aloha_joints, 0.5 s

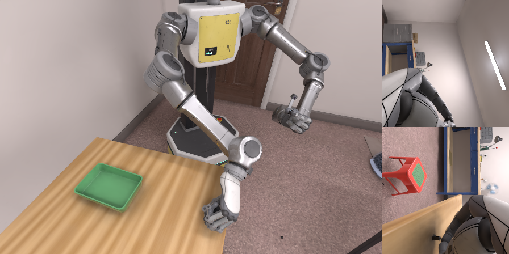R joints 78 42 -108 69 40 -77 66, 800 -403 717, -14 -73 -66, 97 -23 5, 0, tips 19 46 122, 19 58 124, 7 48 74, -11 45 66. L joints 59 34 -83 77 -90 -56 -85, 680 -42 904, 9 -78 62, -99 -12 0, 0, tips 17 -39 134, 17 -61 135, 7 -49 68, -11 -47 60. Torso joints 544. Camera 1016 -536 1273, -70 30 -64, 40 92 -1
[1.033, 0.600, -1.440, 1.346, -1.572, -0.976, -1.488, 0.00, 0.017, -0.039, 0.134, 0.017, -0.061, 0.135, 0.007, -0.049, 0.068, -0.011, -0.047, 0.060, 1.366, 0.727, -1.883, 1.209, 0.694, -1.344, 1.155, 0.00, 0.019, 0.046, 0.122, 0.019, 0.058, 0.124, 0.007, 0.048, 0.074, -0.011, 0.045, 0.066, 0.544]

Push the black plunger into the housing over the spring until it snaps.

[1.033, 0.599, -1.441, 1.345, -1.572, -0.976, -1.488, 0.00, 0.017, -0.074, 0.117, 0.024, -0.028, 0.116, 0.007, -0.049, 0.068, -0.011, -0.046, 0.060, 1.362, 0.869, -1.797, 1.350, 0.697, -1.153, 1.134, 0.05, 0.017, 0.036, 0.122, 0.018, 0.066, 0.124, 0.007, 0.049, 0.078, -0.011, 0.043, 0.072, 0.544]
